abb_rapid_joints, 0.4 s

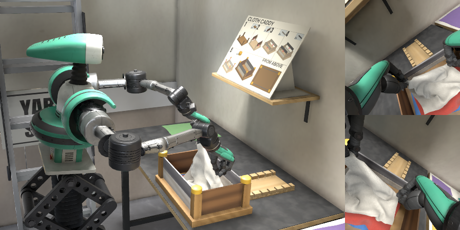R joints 91 89 -86 113 -101 54 -150, 485 -365 942, -6 12 -99, 100 1 -6, 0, tips 15 44 123, 25 50 126, 5 50 125, -10 41 60, -22 40 54. L joints 100 -8 -87 76 58 -86 85, 493 -199 999, -4 -8 -100, -100 0 5, 0, tips 13 -40 125, 24 -49 125, 7 -51 127, -10 -43 56, -22 -42 51. Torso joints 241. Base. Camera -215 -1569 1660, 37 87 -34, 92 -38 2
T_ROB_R: MoveAbsJ [90.7,88.8,-86.5,113.2,-100.9,54.3,-150.4], vmax, fine, tool0;
T_ROB_R: g_MoveTo 0.0;
T_ROB_R: Set_thumb [15.2,44.0,122.7];
T_ROB_R: Set_index [24.6,50.4,125.8];
T_ROB_R: Set_middle [4.7,49.8,124.6];
T_ROB_R: Set_ring [-9.6,41.0,59.8];
T_ROB_R: Set_little [-21.6,40.4,54.3];
T_ROB_L: MoveAbsJ [100.2,-7.7,-86.7,75.9,58.2,-86.0,85.4], vmax, fine, tool0;
T_ROB_L: g_MoveTo 0.0;
T_ROB_L: Set_thumb [13.5,-39.5,125.3];
T_ROB_L: Set_index [23.6,-49.2,125.4];
T_ROB_L: Set_middle [6.9,-51.4,126.7];
T_ROB_L: Set_ring [-10.4,-42.7,55.9];
T_ROB_L: Set_little [-21.9,-41.6,50.9];
Set_torso [241.4];
Set_base [0.0,0.0,0.0];

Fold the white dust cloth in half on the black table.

T_ROB_R: MoveAbsJ [90.9,89.0,-86.2,113.2,-100.5,54.7,-150.6], vmax, fine, tool0;
T_ROB_R: g_MoveTo 9.5;
T_ROB_R: Set_thumb [14.9,29.6,123.5];
T_ROB_R: Set_index [26.5,62.3,126.8];
T_ROB_R: Set_middle [4.2,61.9,125.9];
T_ROB_R: Set_ring [-9.6,41.0,61.8];
T_ROB_R: Set_little [-21.6,40.4,56.3];
T_ROB_L: MoveAbsJ [100.6,-7.7,-86.2,76.1,58.5,-86.4,85.3], vmax, fine, tool0;
T_ROB_L: Set_thumb [20.4,-83.0,100.0];
T_ROB_L: Set_index [17.3,-28.8,114.9];
T_ROB_L: Set_middle [3.4,-29.2,112.3];
T_ROB_L: Set_ring [-10.6,-42.9,55.8];
T_ROB_L: Set_little [-21.4,-41.6,50.8];
Set_base [0.1,0.0,0.0];
